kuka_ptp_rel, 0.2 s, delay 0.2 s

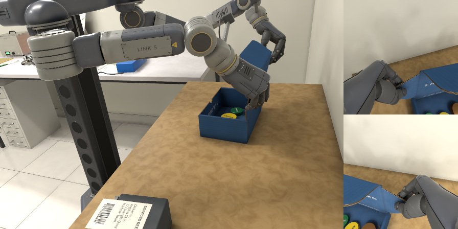R joints 36 94 -92 64 105 -51 38, 658 -127 941, -13 53 -84, 99 -2 -16, 0, tips 16 39 124, 21 52 126, 3 52 124, -12 51 122, -28 49 109. L joints 35 71 -52 67 66 -76 37, 654 175 943, -8 -53 -85, -98 -10 16, 0, tips 15 -39 124, 17 -51 125, 4 -51 125, -12 -50 122, -28 -49 109. Torso joints 485. Base. Camera 788 -777 1246, -45 77 -46, 89 44 -12

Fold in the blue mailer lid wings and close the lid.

R: PTP_REL {A1 1.05, A2 3.50, A3 -3.87, A4 5.83, A5 -5.20, A6 3.28, A7 14.23}
L: PTP_REL {A1 1.20, A2 -0.89, A3 -1.70, A4 5.68, A5 -5.58, A6 -0.23, A7 9.97}
L: GRIP(0.2)
